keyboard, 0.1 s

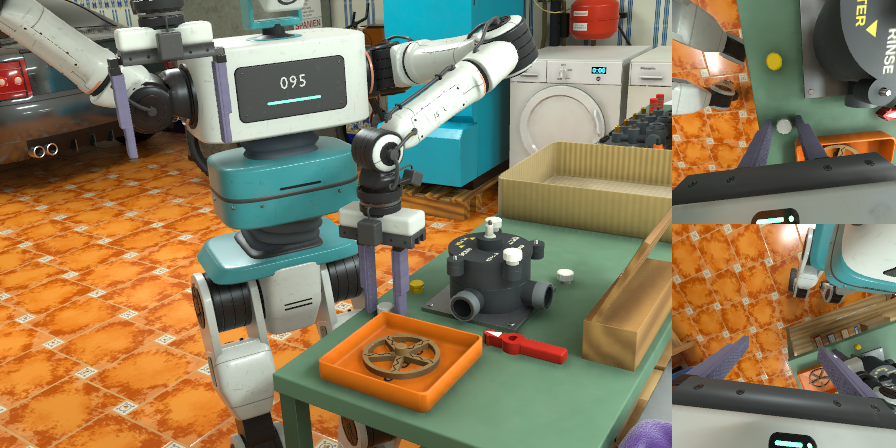R -247 220 1021, 0 100 0, 92 0 40, 128. L 42 512 1018, 0 100 0, 83 0 -56, 42. Camera 528, -2 34 94, 100 7 0

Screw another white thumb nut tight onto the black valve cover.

L> f1 x40
